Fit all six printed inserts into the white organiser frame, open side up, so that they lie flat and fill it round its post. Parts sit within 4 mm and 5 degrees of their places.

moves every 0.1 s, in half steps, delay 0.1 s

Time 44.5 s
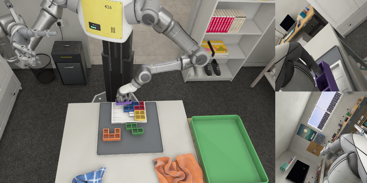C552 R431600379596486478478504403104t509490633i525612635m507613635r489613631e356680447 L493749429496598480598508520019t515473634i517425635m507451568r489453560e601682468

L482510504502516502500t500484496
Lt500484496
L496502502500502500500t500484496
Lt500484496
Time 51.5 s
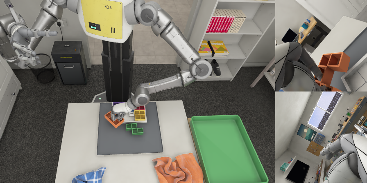C552 R431600379596486478478504403104t509490633i525612635m507613635r489613631e356680447 L485748395485596475599516500002t516462634i517438635m507451567r489453560e594673435

L505498526502540500500t500486495
L505498526502540500500t500486495
L503498528502540500500t500486495
L503500528502542500500t500486495
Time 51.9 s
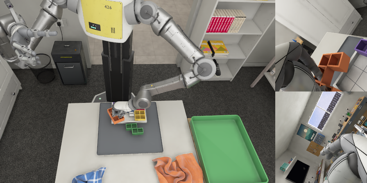C552 R431600379596486478478504403104t509490633i525612635m507613635r489613631e356680447 L486748400478596480595516472002t516462634i517438635m507451567r489453560e592658420

L503500526502542500500t500486495
L502502524502538498500t500486496
L502506522502536498500t500486496
L504510518502528498500t500486495
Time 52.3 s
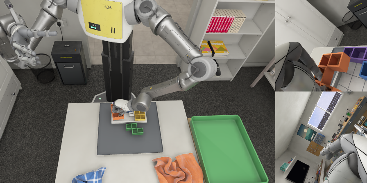C552 R431600379596486478478504403104t509490633i525612635m507613635r489613631e356680447 L486749406473596488583516447002t516462634i517438635m507451567r489453560e580641402

L503512512500518498500t500486495
Lt500486495
L500502504502504500500t500486495
Lt500486495
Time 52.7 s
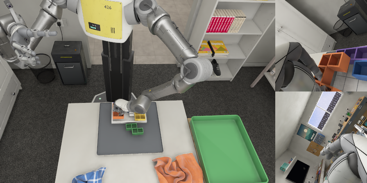C552 R431600379596486478478504402104t509490633i525612635m507613635r489613631e356680447 L487751408473596491577516438002t516462634i517438635m507451567r489453560e570636395

Lt500486495
Lt500486496
L496504502502500496500t500486496
L496512502503502492500t500486495
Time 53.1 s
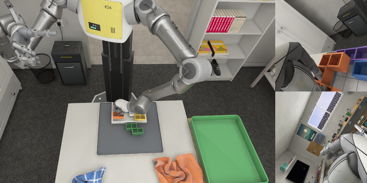C552 R431600379596486478478504403104t509490633i525612635m507613635r489613631e356680447 L487751408474596492577516438002t516462634i517438635m507451567r489453560e569636394

L496516500501502492500t500486495
L498518500t500486495
L500522502t500486495
L500524504t500486495
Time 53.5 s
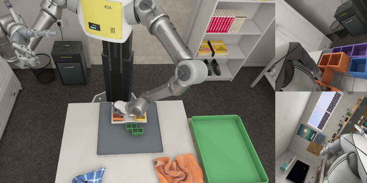C552 R431600379596486478478504402104t509490633i525612635m507613635r489613631e356680447 L486756408477597493576514437002t516462634i517438635m507451567r489453560e565638392

L498524504t500486495
L500520504t500489497i502510497
L498512502t500496499i500503499
L498506504t500499500i500499500
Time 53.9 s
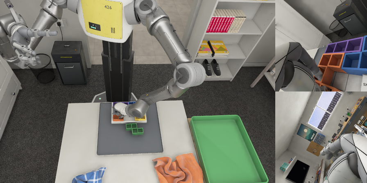C552 R431600379596486478478504402104t509490633i525612635m507613635r489613631e356680447 L486760408477597493576514437002t516463634i517437635m507451567r489453560e564642392

L498500504500500500500t500501500
L500500502i500499500
L500500502t500501500i500499500
Lt500501500i500499500
L500496502i500499500
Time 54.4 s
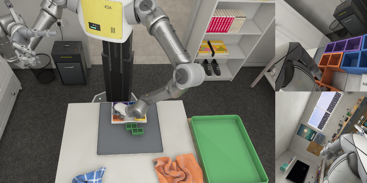C552 R431600379596486478478504402104t509490633i525612635m507613635r489613631e356680447 L486760408477597493576514437005t516464634i517435635m507451567r489453560e564642392

L500484502i499499500
L502468500t500501500i499499500
L519454486498498500500t500502500i500499500
L539448466i500499500m500500502r500501502
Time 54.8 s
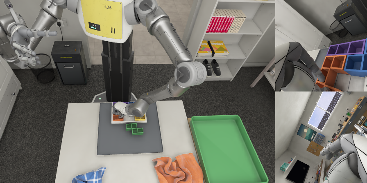C552 R431600379596485478478504402104t509490633i525612635m507613635r489613631e356680447 L488755406477597492577513437007t516466634i517434635m507451567r489453560e566637392

L559462448496496500500t500502500i500498500m500501505r500503506
L572484435494494501500m500503506r500503507
L576502432496494500500i500498500m499500505r500502507e519484510
L568510439496496498500t500501500m499500505r500501505e526506516
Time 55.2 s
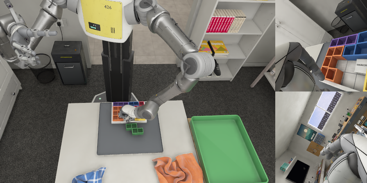C552 R431600379596486478478504402104t509490633i525612635m507613635r489613631e356680447 L500750395476597489579512439009t516467634i517432635m507453573r489456567e569628393

L548518459m500499504r500500503e526522518
L526522479498498498500
L509512493498498500500m500500502r500500501
Lm500500502
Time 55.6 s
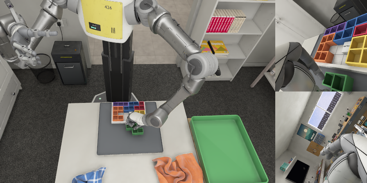C552 R431600379596486478478504403104t509490633i525612635m507613635r489613631e355680447 L509754387477596487580511441010t515468634i517431635m507453578r489457571e574631396

Lm500500502
Lm500500502
L498502502
L498518502e496524500
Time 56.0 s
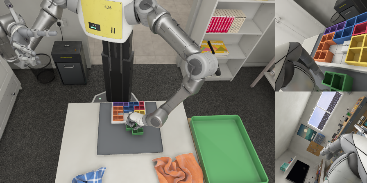C552 R431600379596486478478504402104t509490633i525612635m507613635r489613631e356680447 L509754387477596487580511441010t515468634i517431635m507453580r489457571e574631397

L496532502t500499500e498540504
L498534502t501496500i500503500e494540503
L500524502e494528501
L498512504t501496500i500503500
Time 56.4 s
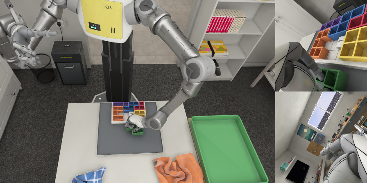C552 R431600379596486478478504403104t509490633i525612635m507613635r489613631e356680447 L509761387477596487580511441006t516465634i517433635m507453580r489457571e574638398

Lt500502500i500503500
L498498502i500503500
Li500503500
Li500504500
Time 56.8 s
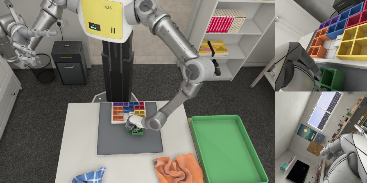C552 R431600379596486478478504402104t509490633i525612635m507613635r489613631e356680447 L509761387477596487580511441006t516467634i517435635m507453580r489457571e574639398

Li500504500
Li500501500
Lt501494499i501504498m500500499r500500499
Lt501488497i502510496m500500496r500500497
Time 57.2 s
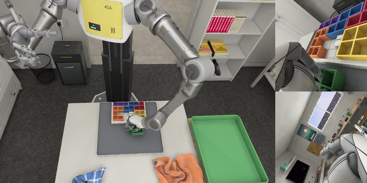C552 R431600379596486478478504403104t509490633i525612635m507613635r489613631e356680447 L509761387477596487580511441005t516467634i517438635m507453580r489457571e574639398

L500496502t501487497i502511496
L498484502t501488496m500500497r500500497
L498468504t501489497i502511496m500500497r500500497
L493446513t501488497m500500497r500500497
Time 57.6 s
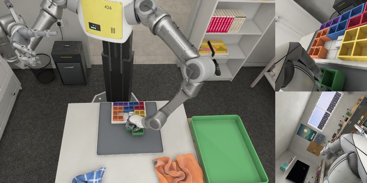C552 R431600379596486478478504403104t509490633i525612635m507613635r489613631e356680447 L509760387477596486580511441002t516464634i518439635m507453576r489457567e575638398

L484432526500502500500t501489497m500500497r500500497e515454505
L469446553500504500500t501487496i501513495m500500497r500499497e515474509
L455472577500506500500t501486496m500500497r500499497e509496505
L450492583500506500500t501486495i502514495m500500497e500522502
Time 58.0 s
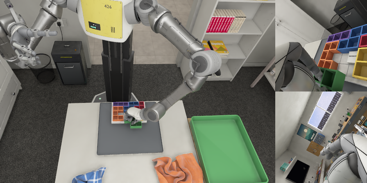C552 R431600379596486478478504402104t509490633i525612635m507613635r489613631e356680448 L504749395477596487579510439002t516464634i517439635m507452572r489456563e578630399

L453502577t501486495m500500497r500499498
L465508556502504500500t501486495i502513495m500499497
L481514536t501486496r500499499
L491508515t501486496r500498499
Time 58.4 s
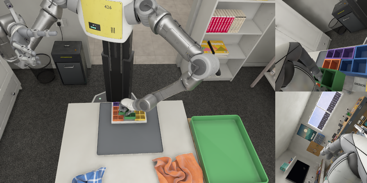C552 R431600379596486478478504402104t509490633i525612635m507613635r489613631e356680447 L496750408477597488577510437003t516464634i517440635m507452568r489455561e579635400

Lt501488496i502511496
Lt500493498i501506498
Lt500494499i500504499
L500500502t500494499m500500501r500501501
